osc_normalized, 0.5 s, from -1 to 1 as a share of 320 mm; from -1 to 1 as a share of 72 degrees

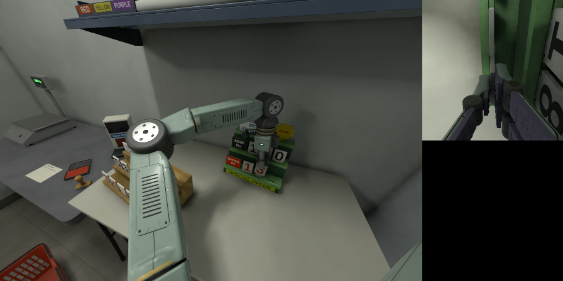R 524 -403 953, -10 -7 -99, 55 -83 0, 4. Base. Camera 236 -38 1353, 75 -36 -56, -43 -90 0

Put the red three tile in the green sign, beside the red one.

[0.006, 0.006, -0.033, -0.019, 0.029, -0.001, 1.00, 0.000, 0.000, 0.000]
